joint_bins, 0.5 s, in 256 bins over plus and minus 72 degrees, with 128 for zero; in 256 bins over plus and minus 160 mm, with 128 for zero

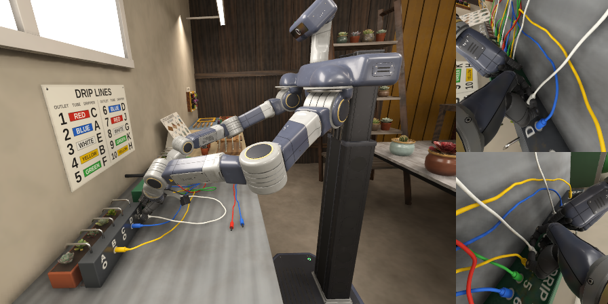R joints -6 67 -72 41 55 -46 -59, 668 80 36, 60 -25 -76, 2 95 -30, 1, tips 17 36 106, 23 58 107, 6 45 63, -10 43 56, -22 42 51. L joints 39 71 -91 56 101 -44 -100, 668 216 32, 57 15 -81, 0 98 18, 1, tips 19 -35 106, 18 -57 107, 6 -45 63, -10 -43 56, -22 -42 51. Torso joints 560. Base. Camera 352 846 458, 3 -95 -30, -100 -2 -4

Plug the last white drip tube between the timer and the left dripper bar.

128 128 128 128 128 128 128 0 129 129 127 128 127 127 128 128 128 128 128 128 128 128 128 128 128 128 128 128 128 128 0 129 126 126 128 130 126 128 128 128 128 128 128 128 128 128 128 128 128 128
